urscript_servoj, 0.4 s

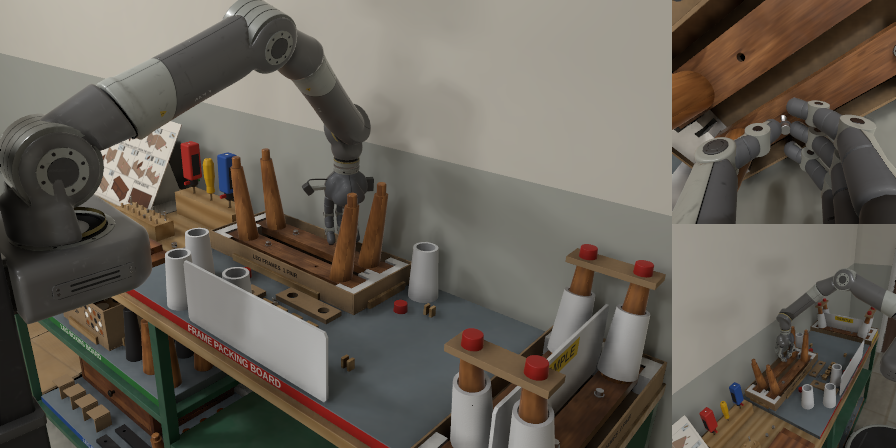R joints 4 62 22 73 -37 55 -54, 731 122 887, 3 6 -100, 49 87 7, 9, tips 0 -15 175, 30 11 176, 0 17 178, -30 12 177. Torso joints 857. Base. Camera -206 -923 1515, 60 70 -39, 75 -66 0
servoj([0.0646, 1.0871, 0.3773, 1.2685, -0.6401, 0.9512, -0.9357])
rq_move(240)
set_thumb([0.000, -0.015, 0.175])
set_index([0.030, 0.011, 0.176])
set_middle([0.000, 0.017, 0.178])
set_ring([-0.030, 0.012, 0.177])
set_torso([0.857])
set_base([0.000, 0.000, 0.0000])

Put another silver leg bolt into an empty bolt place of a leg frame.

servoj([0.0758, 1.1049, 0.3952, 1.2629, -0.6668, 0.9463, -0.9212])
rq_move(255)
set_thumb([0.000, -0.012, 0.174])
set_middle([0.000, 0.010, 0.176])
set_ring([-0.030, 0.011, 0.176])
set_torso([0.858])
set_base([0.000, 0.000, 0.0003])
